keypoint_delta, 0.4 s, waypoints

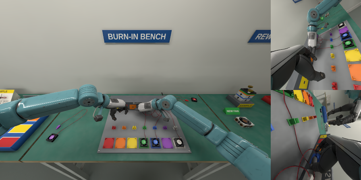R 44 488 424, -11 82 57, -99 -9 -7, 10, tips 15 28 107, 18 63 108, 6 43 74. L -83 419 320, 3 100 2, -82 4 -57, 34, tips 15 -13 125, 15 -80 125, 6 -44 74. Base. Head 0 37. Camera 517, 0 60 80, 100 0 0

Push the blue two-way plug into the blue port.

R494499490508497502516499506t502503499i499500500m500501499 L500500500496501497503500501t500500500i500500500m500500500 B500500500
